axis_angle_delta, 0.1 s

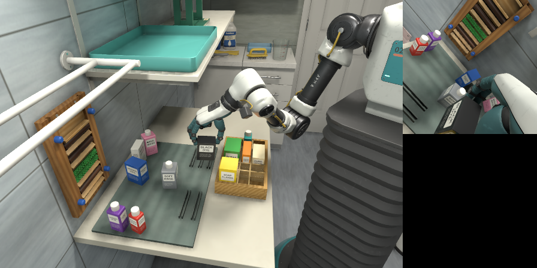R 428 -370 219, -1 -14 -99, 76 -64 8, 53, tips 15 13 124, 24 81 126, 6 81 125, -10 43 56, -22 42 51. Base. Camera 908 160 696, -55 -64 -54, -75 67 -2

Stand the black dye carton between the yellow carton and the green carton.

position: -5.5 0.2 -0.4; rotation: 0.01 0.00 -1.00 5.0; gripper: 3.8; thumb: 0.1 1.8 -0.2; index: 0.0 -0.9 -0.1; middle: 0.0 -0.9 -0.2; ring: 0.0 0.0 0.0; little: 0.0 0.0 0.0
base: 0.0 0.0 0.0
